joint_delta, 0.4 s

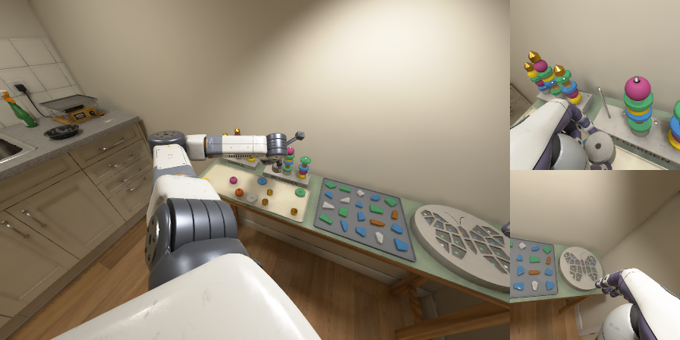R joints 117 15 -78 101 -98 101 -96, 478 30 423, 0 0 -100, 100 0 0, 96, tips 15 -12 123, 21 106 124, 4 106 125, -13 107 122, -28 104 102. L joints -32 80 25 117 39 -85 118, 446 556 138, 32 -2 -95, -6 -100 1, 24, tips 15 -19 124, 15 -72 125, 6 -44 63, -10 -42 57, -21 -41 51. Torso joints 687. Base. Head 63 40. Camera 90 75 608, 35 68 -64, 89 -46 0

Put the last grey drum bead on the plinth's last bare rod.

L542569502336582569407485t501488498i502513497m500499500r500499499l500500499 B500500500 E500500
